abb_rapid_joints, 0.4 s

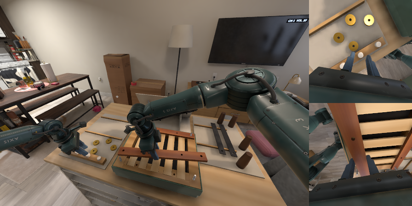R joints 105 1 -113 93 -75 85 -1, 390 -4 171, -2 -30 -95, 100 -8 0, 35. L joints 80 73 -101 94 -82 57 -41, 458 378 81, 15 -25 -96, -85 -53 0, 34. Torso joints 412. Base. Camera 119 1 583, 86 1 -52, 1 -100 0
T_ROB_R: MoveAbsJ [105.3,1.3,-113.3,92.6,-74.6,84.6,-0.6], vmax, fine, tool0;
T_ROB_R: g_MoveTo 35.0;
T_ROB_L: MoveAbsJ [79.9,72.6,-100.7,93.9,-82.5,56.5,-41.2], vmax, fine, tool0;
T_ROB_L: g_MoveTo 33.8;
Set_torso [412.0];
Set_base [0.0,0.0,0.0];

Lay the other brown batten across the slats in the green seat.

T_ROB_R: MoveAbsJ [101.8,-4.4,-114.0,89.2,-73.5,83.1,9.8], vmax, fine, tool0;
T_ROB_R: g_MoveTo 0.0;
Set_base [0.1,0.2,0.0];
